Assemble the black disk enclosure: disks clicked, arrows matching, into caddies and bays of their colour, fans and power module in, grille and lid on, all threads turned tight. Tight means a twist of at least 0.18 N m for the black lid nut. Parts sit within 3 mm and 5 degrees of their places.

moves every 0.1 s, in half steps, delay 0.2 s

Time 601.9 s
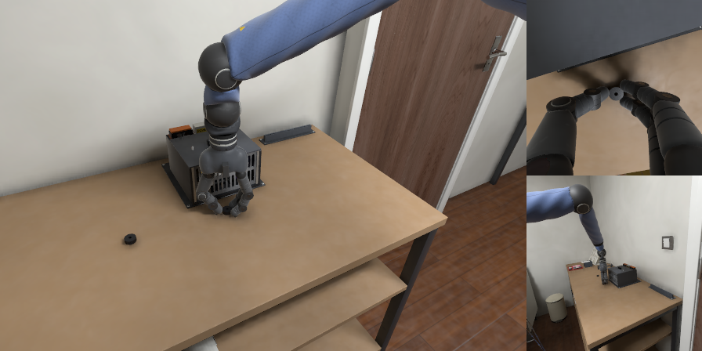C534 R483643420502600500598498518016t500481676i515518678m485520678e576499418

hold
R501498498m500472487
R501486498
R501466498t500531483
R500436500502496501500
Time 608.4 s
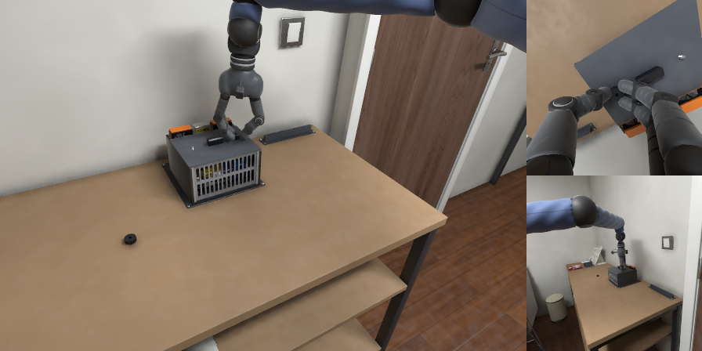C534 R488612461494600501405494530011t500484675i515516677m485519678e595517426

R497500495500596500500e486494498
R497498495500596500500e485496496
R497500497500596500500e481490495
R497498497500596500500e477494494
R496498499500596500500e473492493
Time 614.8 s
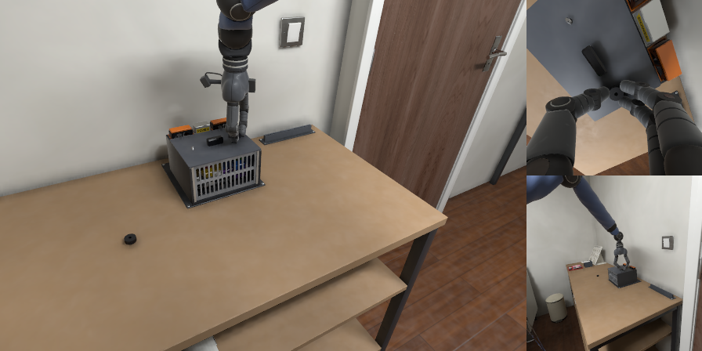C534 R487612461501600505518495598014t500481675i515518677m485518678e573470408

R499496498500594500500t500512495i500491497m500487495
R498496499500606500500t500514494i500490496m500486494
R498496499500610500500t500516493i500488496m500485494
R501496498501610498500t500518492m500484494
R501496498498610499500i500488496
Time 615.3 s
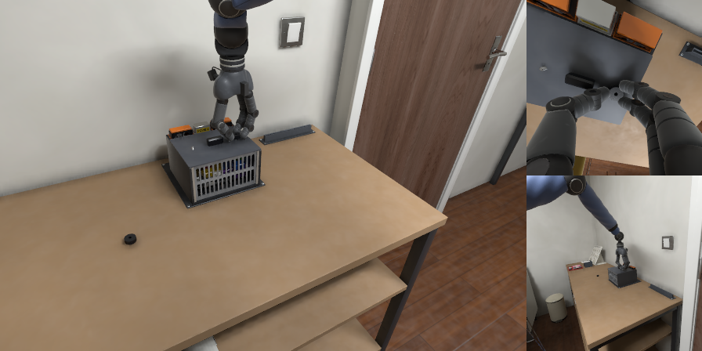C534 R486612462504600503588495548013t500481675i515517677m485517677e575480413

R501496498498608499500t500519492i500487495m500484494
R502496499500608500500
R502496499501610498500t500518492i500489496m500485494e495548511
R502496499498610499500t500517493m500486495
R503496497498608499500i500491497m500487495
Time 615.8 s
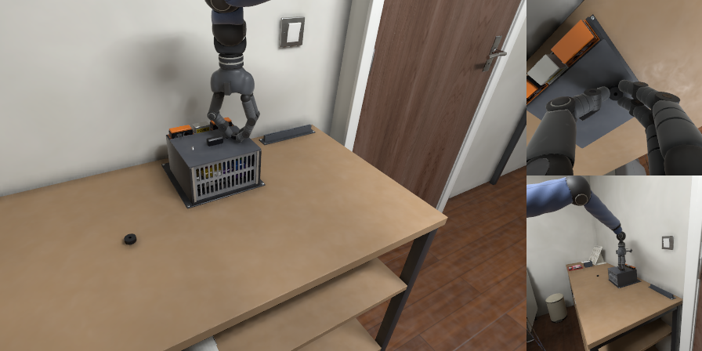C534 R486612462505600498592495461013t500481675i515516677m485517677e577492417

R503496497500606500500t500516494
R503496497501604498500t500515494i500492497m500488495e508540510
R503496497498604499500
R501496496498604499500t500514495i500493498m500489496
R503498497500600500500e516536510
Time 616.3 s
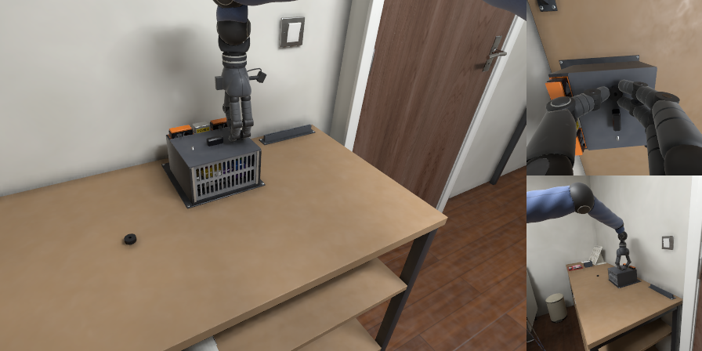C534 R487612463501600494511494401014t500481676i515516677m485517678e583501421

R503496495500600500500i500494498m500490496
R502496494500600500500t500512495
R502498494500600500500t500511495m500490496
R502496494499596502500t500510496i500495498e512528507
R500496494499594502500m500491496
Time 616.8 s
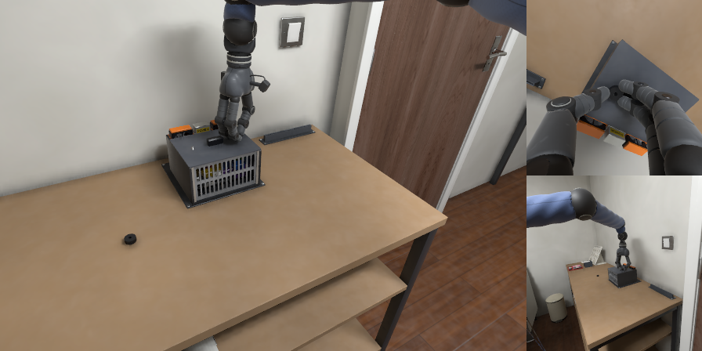C534 R487612462497600496428495430014t500481675i515517677m485518678e589509424

R500496494500596500500m500490496
R500496494500596500500t500511495i500494497
R499496496500594500500e506522502
R499496496499594502500t500512495i500493497m500489496
R499496496499594502500t500513494i500491497m500487495e496516501
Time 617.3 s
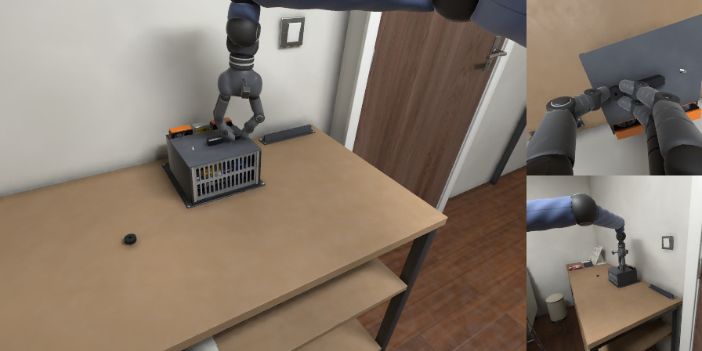C534 R487612462495600500400495501014t500481675i515517677m485518678e594515426

R497496495498596499500t500515494i500490497m500486495e490506497
R497496495500596500500t500516493i500489496e488496497
R497496495500596500500e486498496
R499496498500594500500t500515494i500491497e485492496
R499496498500594500500e479490494
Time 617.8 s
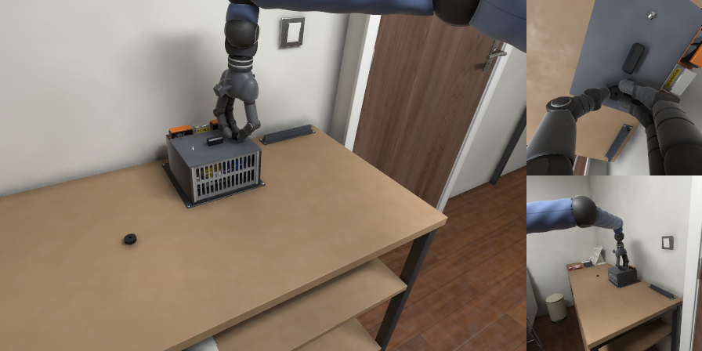C534 R487612461497600504443495582013t500481675i515517677m485517678e593515425

R499496498500596500500e475490493
R499496498500584500500t500514494i500492497m500488495e477494494
R501496498500550500500
R501496498
hold
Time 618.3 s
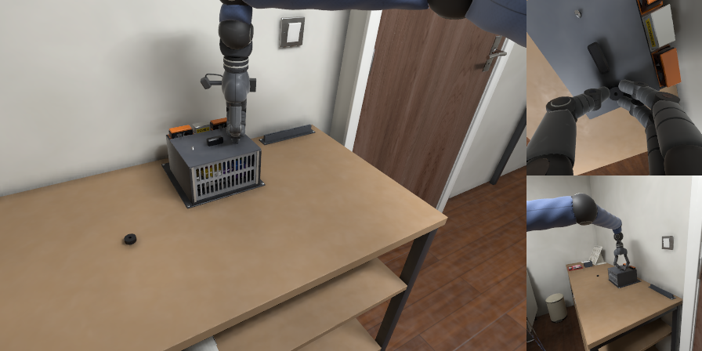C534 R487612461500600505503495600014t500481675i515517677m485517678e589513424

hold
R502494499t500509497i500495498m500492497e490492497
R502490499500496500500t500502499i500499499m500498499e495478497
R502486499500486500500t500499500i500501500m500501500e493472496
R502480499502470501500t500498500i500502500m500503500e502484499
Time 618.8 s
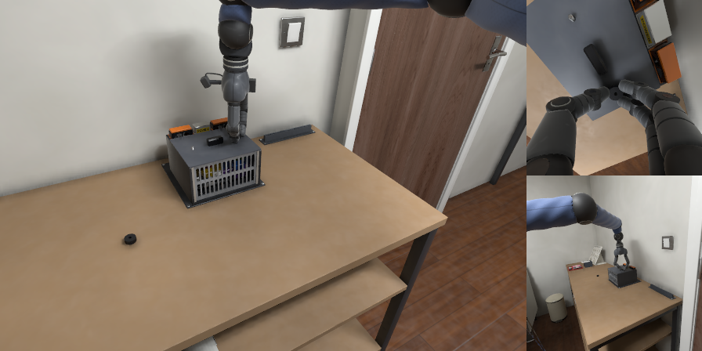C534 R487612461500600505504495600015t500480676i515517677m485517678e589511424

R502480499502440501500t500497500i500503500m500504500
R503490497500412500500t500496500i500505500m500507500
R501494498500400500500i500505500
R501496498502398499500t500497500i500504500e502482499
R501496498502398501500i500503501
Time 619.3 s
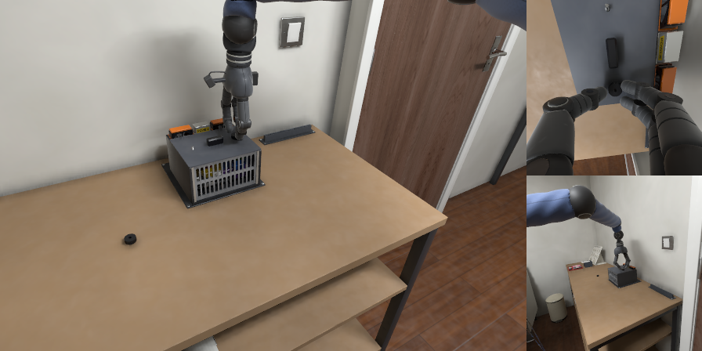C534 R487609462496600504440494580026t500475676i515523677m485524678e592506424

R501496498500398500500t500499501
R502496501500398500500e489480495
R500496500500398500500
R500496500500398500500
R498498499502398501500t500499500e476476489
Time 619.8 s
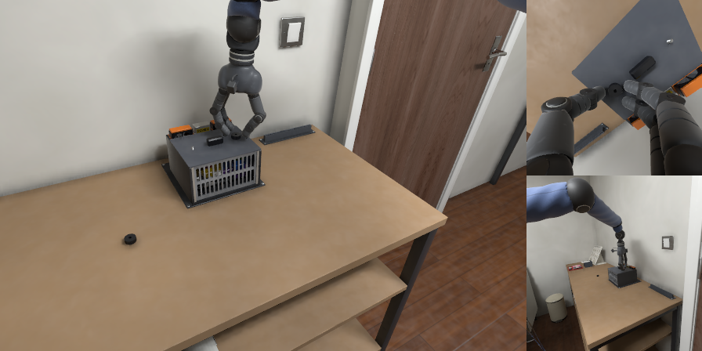C534 R488609462494600499400494500029t500473677i515525678m485525678e592499423

R498496499502398501500
R499496498502398501500
R499496498500400500500e463474484
R499498498501398498500
R494496498502398501500
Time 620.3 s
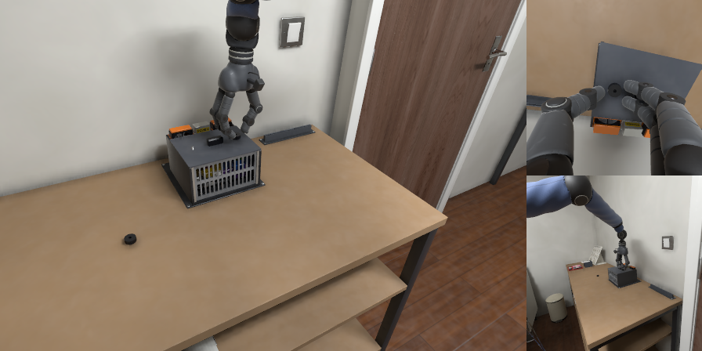C534 R487609462496600495433494426030t500473677i515525678m485525678e587491420

R497496497502398501500
R499496498502396501500e451468474
R497496497502392501500
R497496495502390501500
R498496493502388501500
